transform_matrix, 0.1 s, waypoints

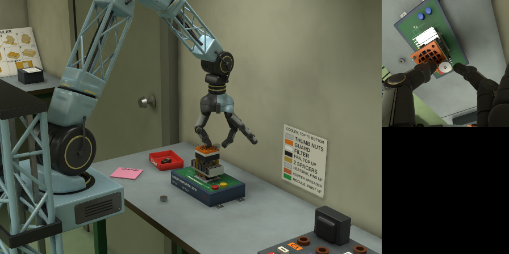R 665 78 184, 0 0 -100, 80 -59 0, 33, tips 0 -30 176, 30 122 159, 0 26 178, -30 124 157. Camera -611 -1433 896, 58 75 -32, 79 -61 0
matrix: 0.594 0.805 0.003 0.665 0.805 -0.594 0.000 0.078 0.002 0.002 -1.000 0.184; gripper: 0.033; thumb: 0.000 -0.030 0.176; index: 0.030 0.122 0.159; middle: 0.000 0.026 0.178; ring: -0.030 0.124 0.157

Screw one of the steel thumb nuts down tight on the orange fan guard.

matrix: 0.244 0.970 0.002 0.665 0.970 -0.244 0.002 0.078 0.002 0.002 -1.000 0.184; thumb: 0.000 -0.029 0.176; index: 0.030 0.126 0.156; ring: -0.030 0.125 0.157
